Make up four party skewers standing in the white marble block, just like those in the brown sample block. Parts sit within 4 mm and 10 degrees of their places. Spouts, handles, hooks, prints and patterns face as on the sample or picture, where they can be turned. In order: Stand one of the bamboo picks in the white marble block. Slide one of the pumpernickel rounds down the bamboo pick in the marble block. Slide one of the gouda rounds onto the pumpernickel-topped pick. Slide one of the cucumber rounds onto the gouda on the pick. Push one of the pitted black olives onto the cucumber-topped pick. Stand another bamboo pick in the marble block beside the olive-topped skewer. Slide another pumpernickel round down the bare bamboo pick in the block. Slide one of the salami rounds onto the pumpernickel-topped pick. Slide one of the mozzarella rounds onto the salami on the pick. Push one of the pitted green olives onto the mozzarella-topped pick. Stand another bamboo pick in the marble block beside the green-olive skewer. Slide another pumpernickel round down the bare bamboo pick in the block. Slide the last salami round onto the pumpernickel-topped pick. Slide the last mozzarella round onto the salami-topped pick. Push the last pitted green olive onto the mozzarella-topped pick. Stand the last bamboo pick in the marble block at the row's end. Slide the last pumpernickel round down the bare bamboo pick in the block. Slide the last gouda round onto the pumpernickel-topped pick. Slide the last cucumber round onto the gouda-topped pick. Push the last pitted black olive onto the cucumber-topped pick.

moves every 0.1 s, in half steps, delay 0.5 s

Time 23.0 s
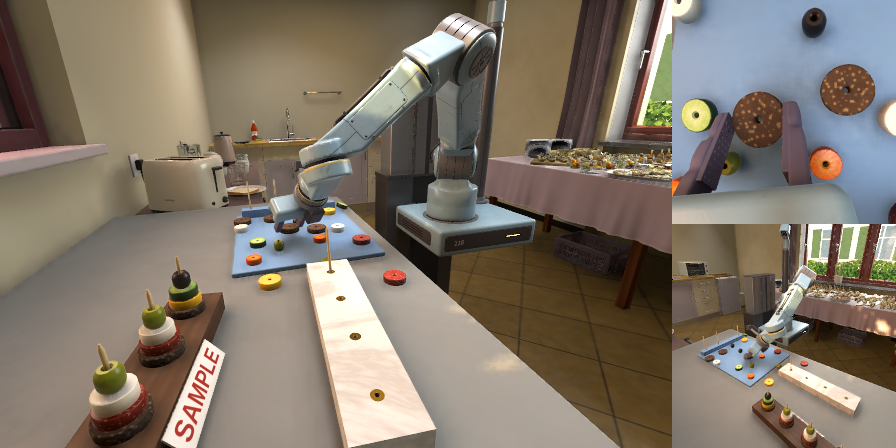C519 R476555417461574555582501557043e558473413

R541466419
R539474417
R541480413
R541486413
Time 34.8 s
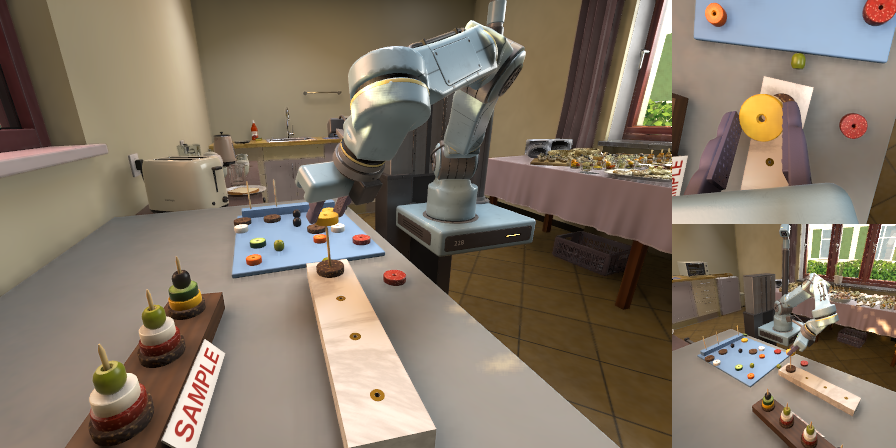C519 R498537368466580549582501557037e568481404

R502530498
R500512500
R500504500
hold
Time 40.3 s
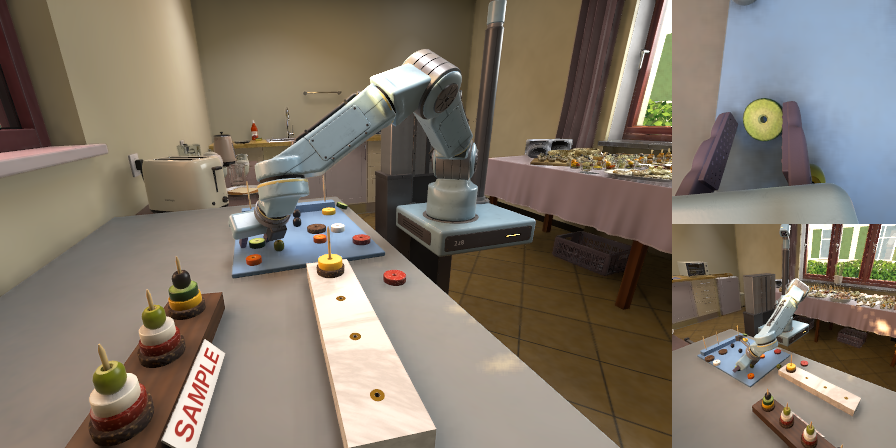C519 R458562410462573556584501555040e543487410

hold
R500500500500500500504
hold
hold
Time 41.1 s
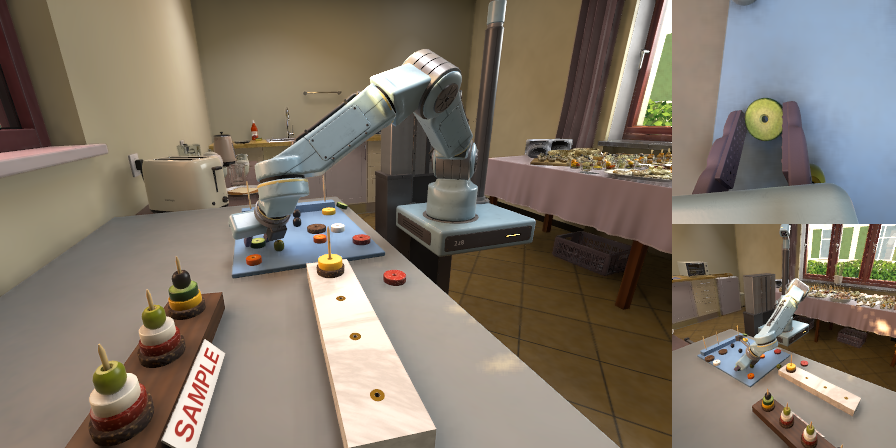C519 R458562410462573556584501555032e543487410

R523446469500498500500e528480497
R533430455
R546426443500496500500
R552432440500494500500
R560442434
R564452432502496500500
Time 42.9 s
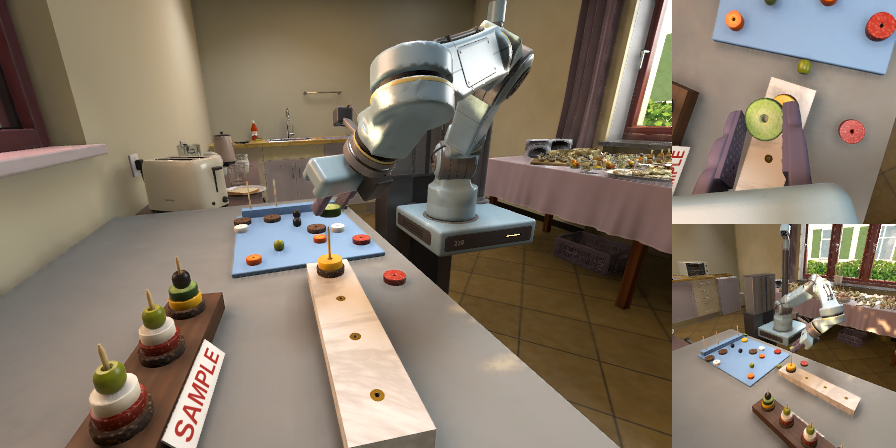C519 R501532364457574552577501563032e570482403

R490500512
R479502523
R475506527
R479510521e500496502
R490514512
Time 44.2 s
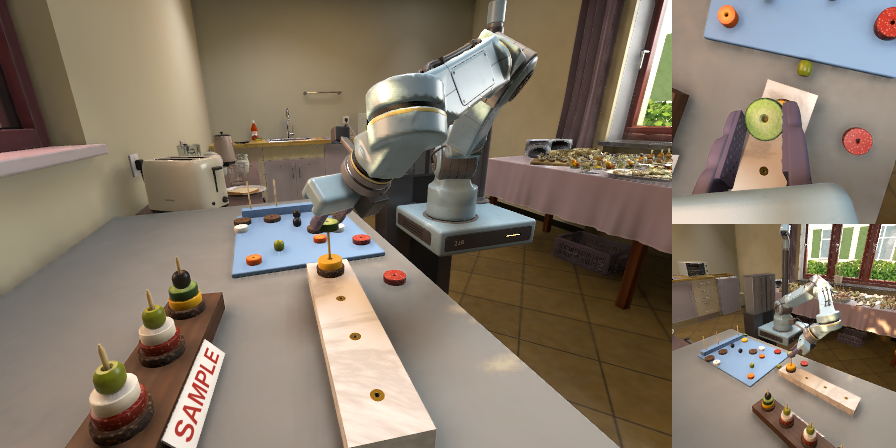C519 R498540367456573552577501564032e572484402

R500504500500500500510
hold
hold
hold
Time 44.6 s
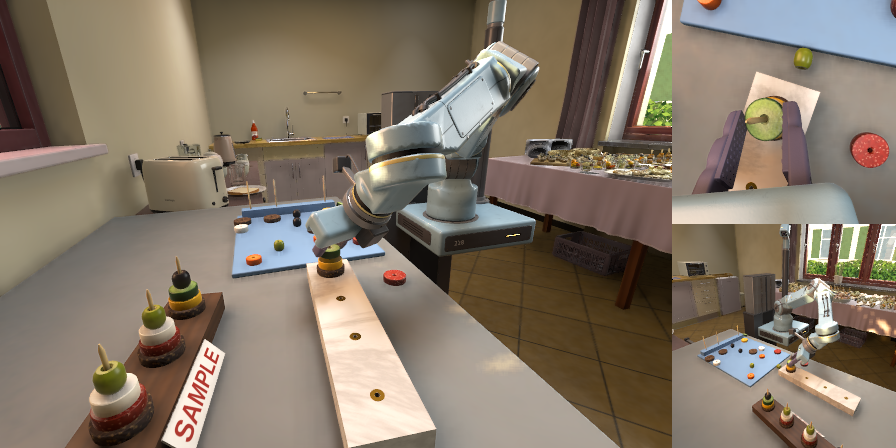C519 R498550367456573552577501564032e572488399

R500498500
hold
hold
hold
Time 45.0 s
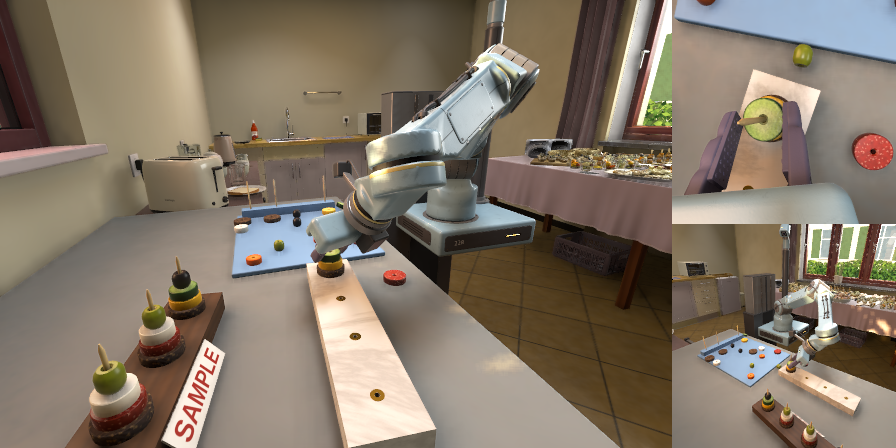C519 R499552367456573552577501564041e572488399

R506488494
R514470490
R519442485
R519422485500500500488
R514418490
R506426506500502500500
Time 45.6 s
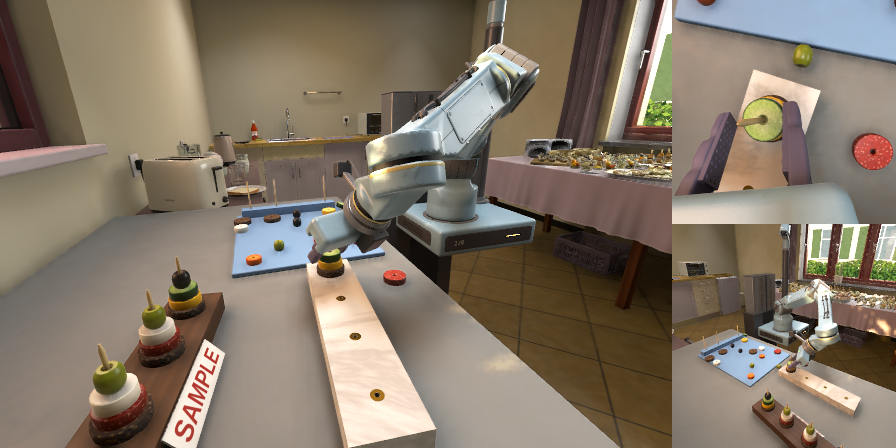C519 R499552367456573552577501564042e572488399

R491450538
R480476565500504500500
R473500585
R469518591500502500500
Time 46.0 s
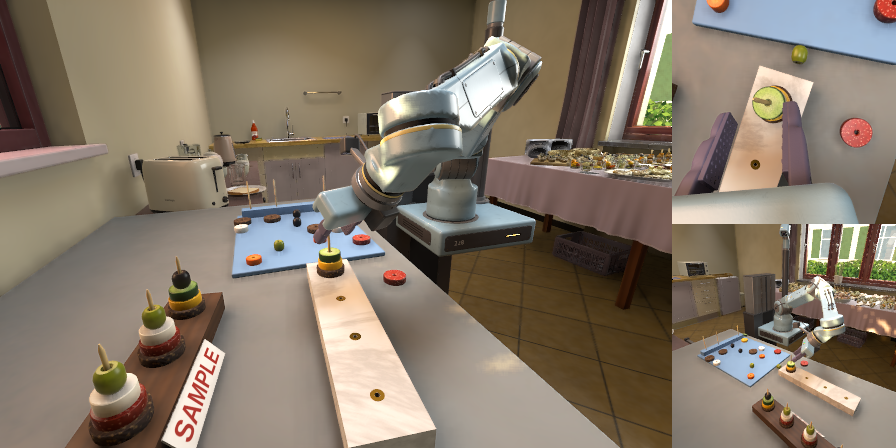C519 R502540364456573552577501564041e573484401

R467528593500504500500e501468526
R467534593
R469536591502502500500
R467536593500504500500
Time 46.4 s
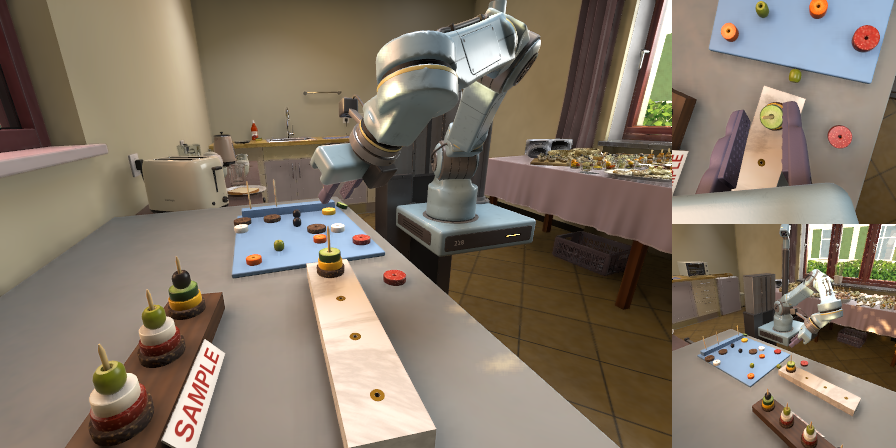C519 R501529372457574552578501562030e574476406

R467536591500504500500
R467536593
R467538591500502500500
R467538591500504500500
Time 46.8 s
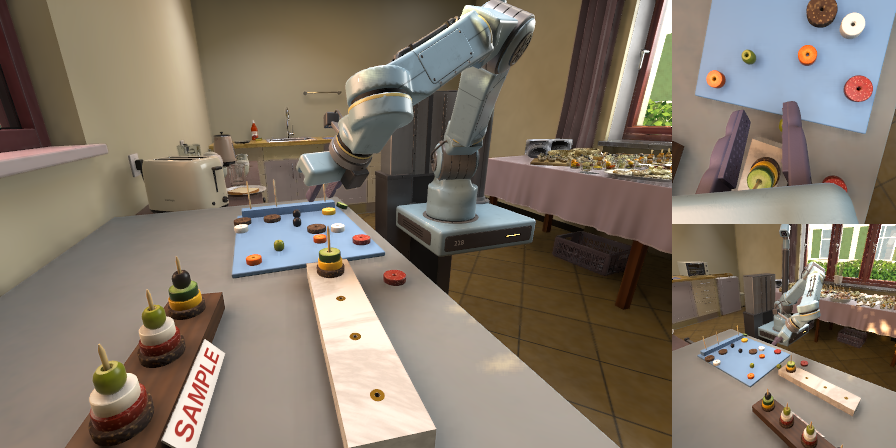C519 R493534392458574553580501560030e574468413

R469536587
R471532581500502500500
R478524561
R487514538e488504500
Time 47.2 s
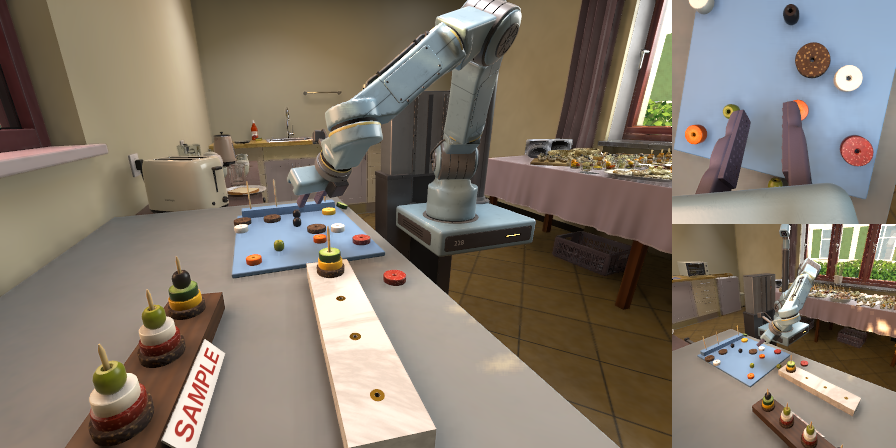C519 R486542413460573555581501559030e569464417

R495506518
R498502504
hold
R500500498
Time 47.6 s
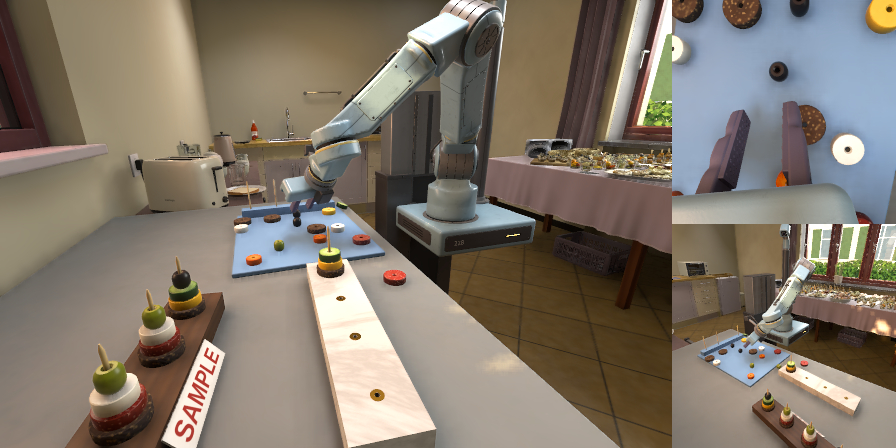C519 R479550432461573556582501557030e562464420

R500502500
R496518506
R492534514
R489538518
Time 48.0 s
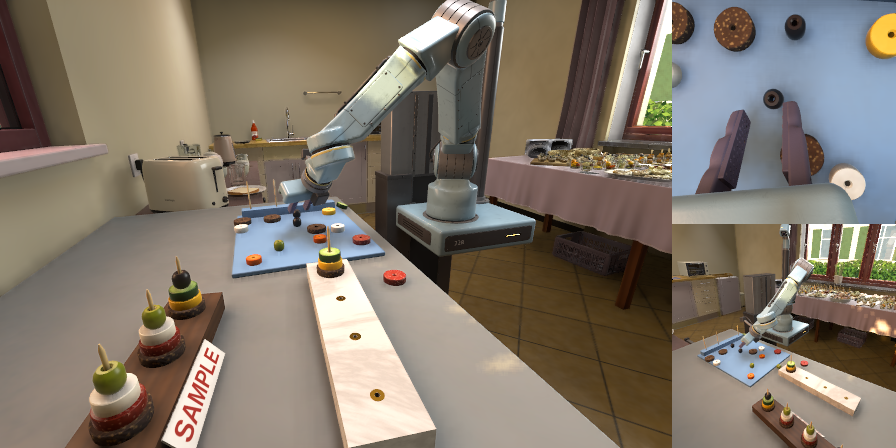C519 R477552437461573556583501556030e560464420

R489534516
R490524508
R490512502
hold
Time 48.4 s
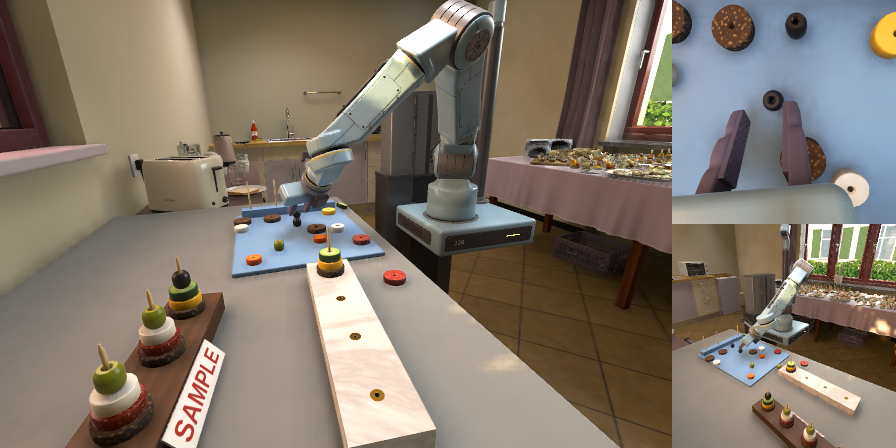C519 R476555438461573556582501557030e559465419

hold
hold
R500500498500500500487
hold
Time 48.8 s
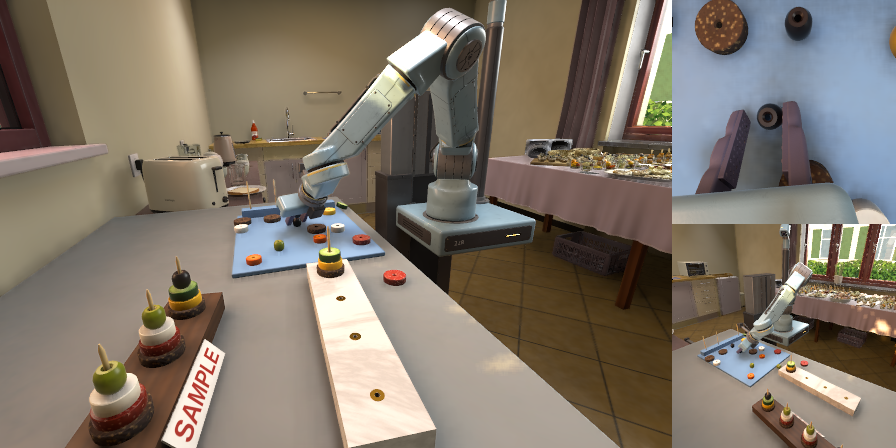C519 R474561441461573556582501557030e555469417

hold
hold
R500500500500500500494
hold
hold
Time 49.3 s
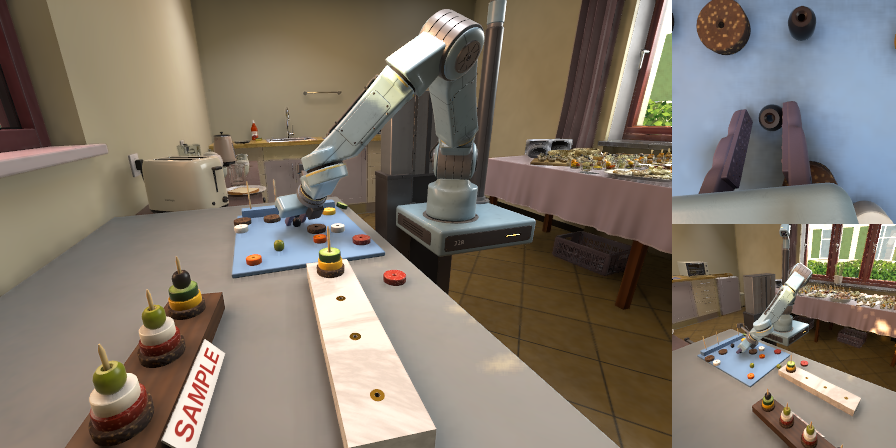C519 R474561440461573556582501557024e555470417

R504486492500500500506
R511472478
R521458455
R528448433500498500500
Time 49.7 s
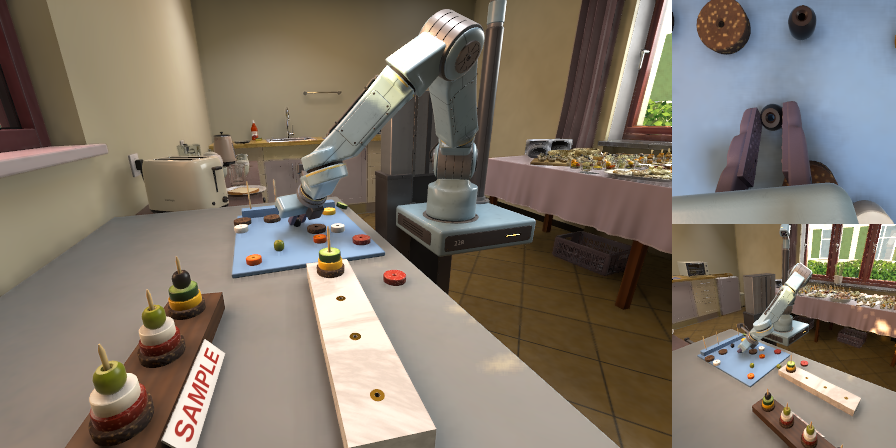C519 R474561440461573556582501557019e555470417

R533448417500494500500
R533454409500492500500
R533462405500494500500
R533462401500494500500e535508483
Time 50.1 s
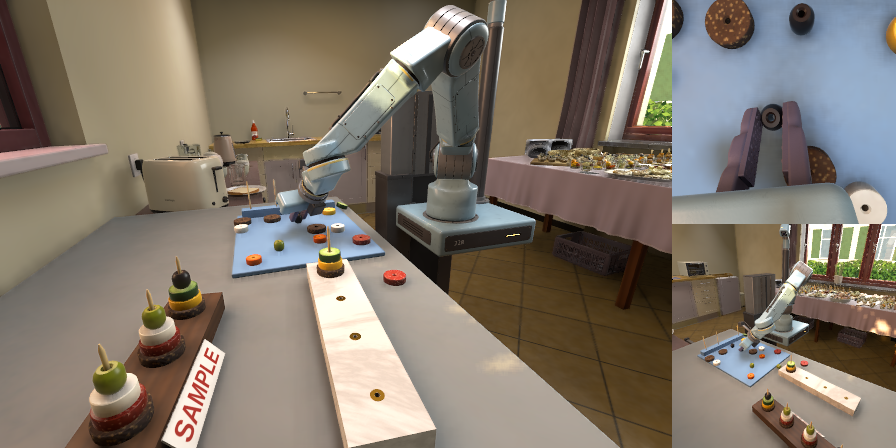C519 R475557437461573556583501557018e556468417

R531466401500492500500
R531470401500492500500
R531472403500492500500
R533472401500492500500
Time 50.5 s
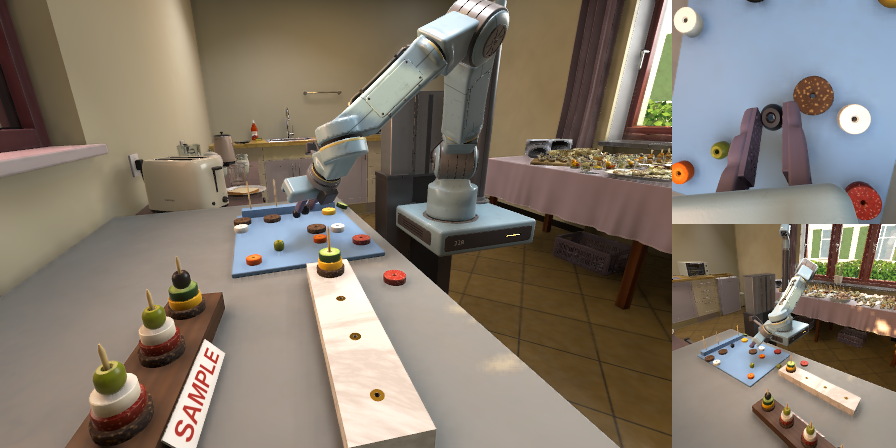C519 R483547418459573554580501560018e565464418

R531472403500492500500
R531474401500494500500
R531480403500494500500
R529488409500494500500
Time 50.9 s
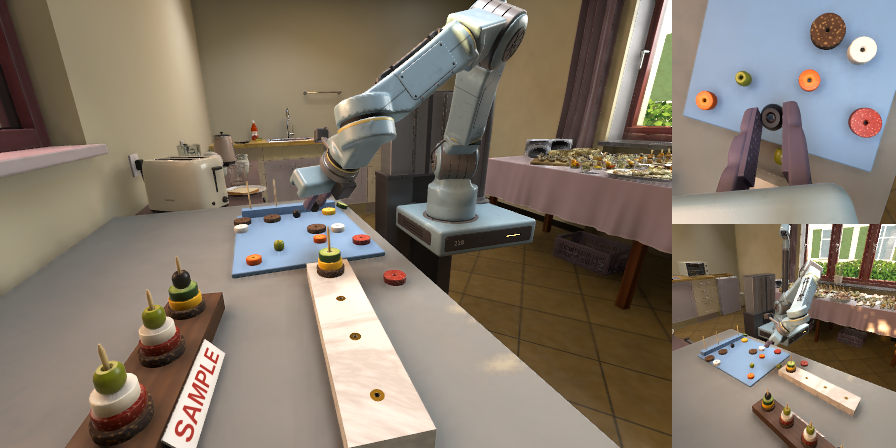C519 R490539396456574551576501564018e572466414

R520500435
R511510460
R505508484
hold
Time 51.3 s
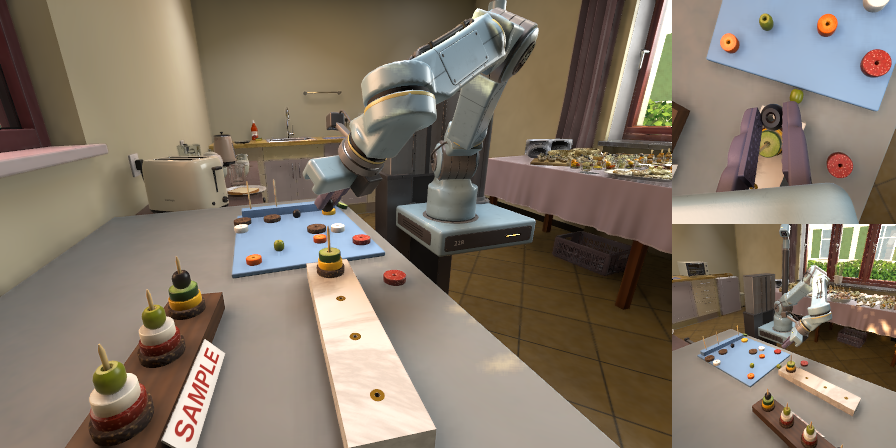C519 R497533374453573549573501569018e574472408

R500500500
hold
R498500502
R490500512
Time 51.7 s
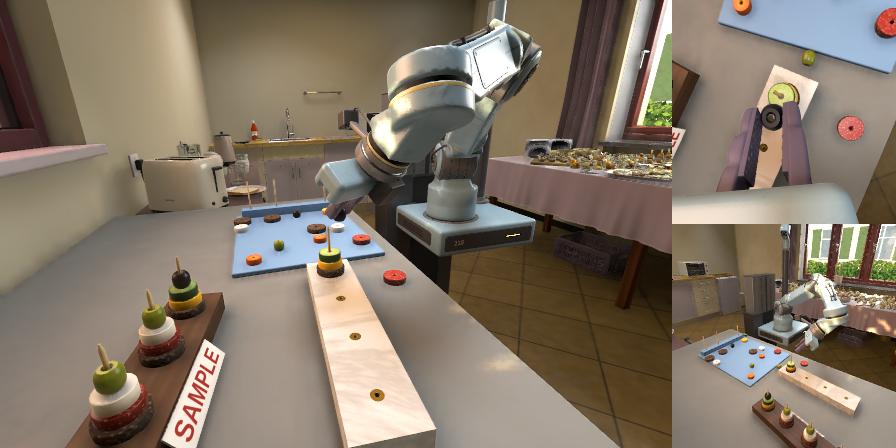C519 R502533362452573548571501570018e573481403

R481502519
R477506521
R481512519
R490516512
R498520502
R502526498
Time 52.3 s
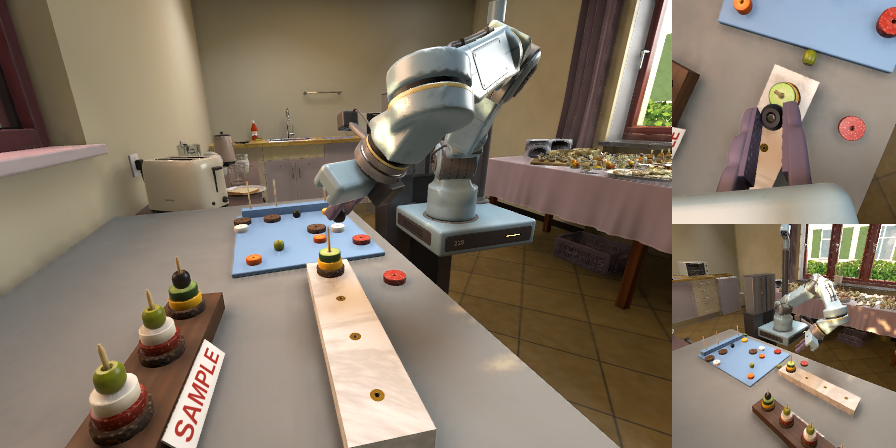C519 R501534362452573548571501570018e573481403

R500534498
R502542500e504520486
R502546500
R502532498
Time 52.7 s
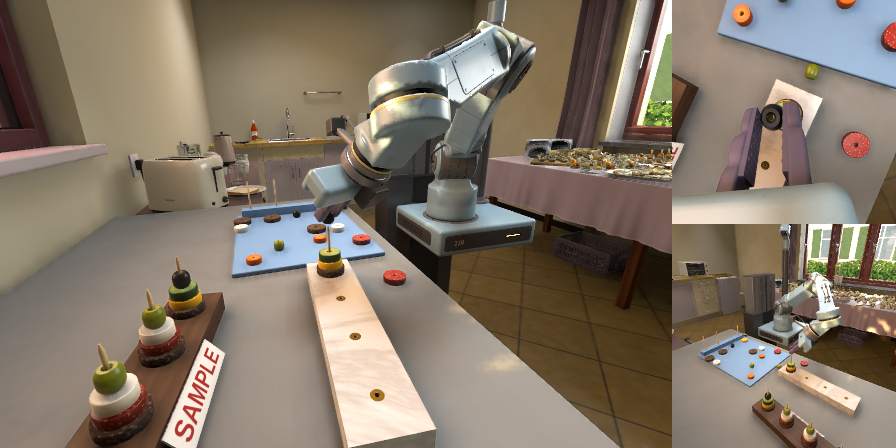C519 R497536366452573548571501570018e572480404

R500518500
R498508500
R500502500500500500511
hold
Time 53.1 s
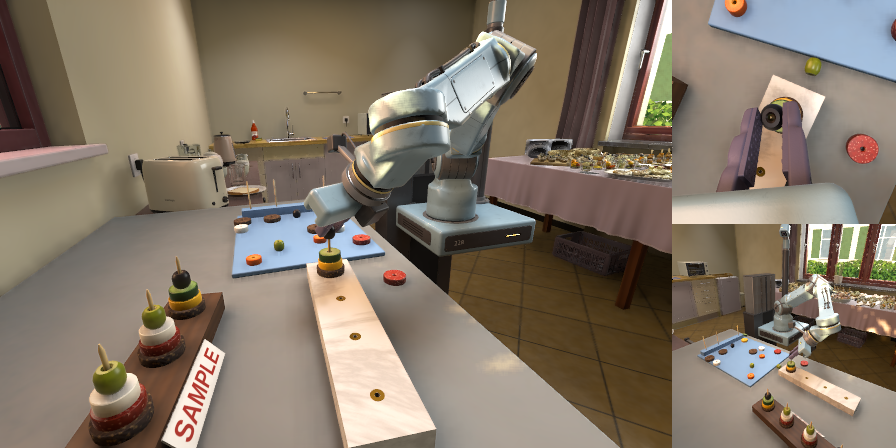C519 R497543366452573548571501570018e572483402

hold
hold
R498500500
hold
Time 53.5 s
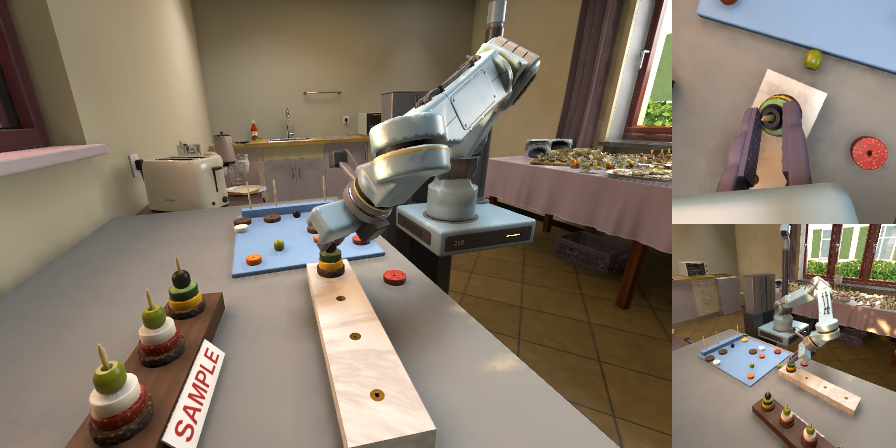C519 R497547366452573548571501570018e572485401

hold
hold
R508488494
R516474489
R523450485
